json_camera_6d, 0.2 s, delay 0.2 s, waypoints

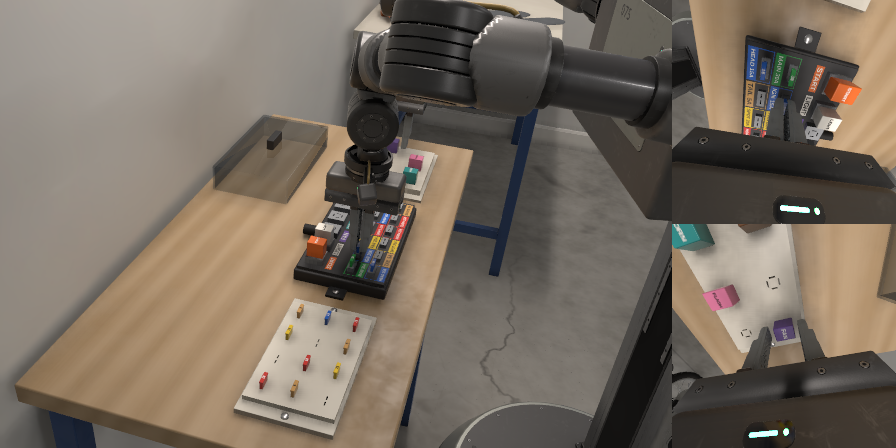R 116 -172 1405, -7 84 54, -96 -21 20, 38. L 37 28 1069, -7 84 53, -96 -20 20, 4. Camera 639, 7 -84 -53
{"right": {"position": [0.116, -0.172, 1.405], "rotation": [-0.280, 0.499, -0.820, -0.957, -0.207, 0.201], "gripper": 0.038}, "left": {"position": [0.037, 0.028, 1.069], "rotation": [-0.276, 0.496, -0.823, -0.959, -0.205, 0.198], "gripper": 0.004}}

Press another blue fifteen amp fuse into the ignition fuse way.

{"right": {"position": [0.115, -0.169, 1.407], "rotation": [-0.278, 0.495, -0.823, -0.958, -0.207, 0.199], "gripper": 0.038}, "left": {"position": [0.036, 0.028, 1.070], "rotation": [-0.274, 0.499, -0.822, -0.960, -0.200, 0.198], "gripper": 0.000}}
